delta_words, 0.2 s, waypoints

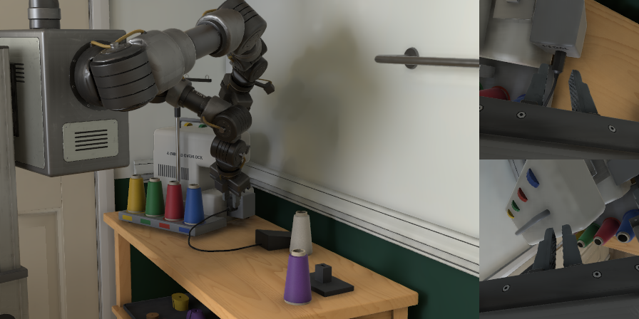R -38 221 2010, -31 74 59, 34 67 -66, 11. L -23 450 1958, 3 79 61, 73 40 -55, 30. Base. Camera 544, 0 17 99, 100 0 0

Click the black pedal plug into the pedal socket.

R right 15 up 19 near 36 open 33 L left 18 near 36 tipright 1 B500500500
